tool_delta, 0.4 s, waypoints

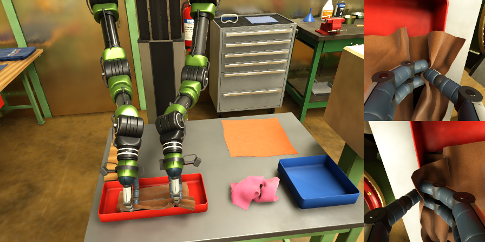R -177 648 547, 0 97 -26, 0 26 97, 0, tips 0 -11 145, 12 2 146, -12 3 146. L -42 660 578, 3 94 -33, 7 -33 -94, 0, tips 0 7 145, 12 -4 146, -12 -4 146. Base. Camera 1560, -2 54 84, 100 4 0

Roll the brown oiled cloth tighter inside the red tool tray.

R499498500t500500500i500500499m500500499 L500500500t500479488i500517491m500517491 B500500500
